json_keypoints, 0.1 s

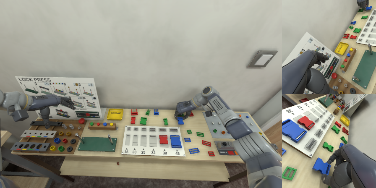R 571 -225 831, 0 0 -100, 1 100 0, 16, tips 15 25 124, 16 68 125, 7 44 69, -9 40 60, -21 40 55. L 408 366 1044, 0 0 -100, -87 50 0, 96, tips 15 12 123, 21 -106 124, 4 -106 125, -13 -107 122, -28 -104 102. Base. Camera 116 4 1481, 71 3 -70, 5 -100 0
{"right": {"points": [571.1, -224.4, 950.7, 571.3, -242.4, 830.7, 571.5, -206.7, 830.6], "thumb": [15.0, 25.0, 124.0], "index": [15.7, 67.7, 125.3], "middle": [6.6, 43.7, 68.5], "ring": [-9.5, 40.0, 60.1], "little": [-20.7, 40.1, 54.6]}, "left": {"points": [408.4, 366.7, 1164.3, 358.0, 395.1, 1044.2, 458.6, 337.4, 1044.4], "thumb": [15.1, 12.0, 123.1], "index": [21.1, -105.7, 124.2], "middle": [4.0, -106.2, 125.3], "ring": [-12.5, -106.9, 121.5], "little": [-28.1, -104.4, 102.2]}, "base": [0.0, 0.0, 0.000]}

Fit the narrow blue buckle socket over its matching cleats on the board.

{"right": {"points": [559.3, -202.6, 971.2, 559.4, -213.1, 851.2, 559.5, -192.3, 851.2], "thumb": [16.1, 38.4, 120.5], "index": [17.2, 54.1, 121.5], "middle": [6.5, 43.7, 66.4], "ring": [-9.5, 40.1, 58.0], "little": [-20.7, 39.8, 53.4]}, "left": {"points": [408.2, 366.7, 1164.3, 357.9, 395.2, 1044.2, 458.5, 337.4, 1044.4]}, "base": [0.1, 0.0, 0.000]}
